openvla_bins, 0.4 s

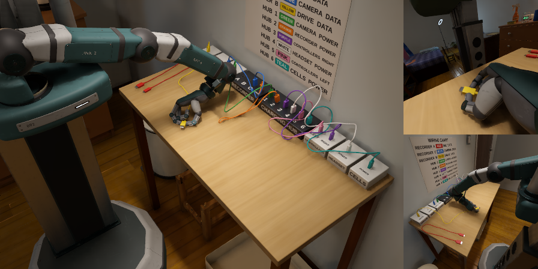R -63 -26 1350, -16 98 -12, -97 -13 20, 5, tips 18 32 106, 18 60 108, 6 45 62. Base. Camera 897, -5 -73 -68

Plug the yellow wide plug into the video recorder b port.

128 124 124 126 135 125 0 128 130 127 128 126 127 128 128 128 128 128 128
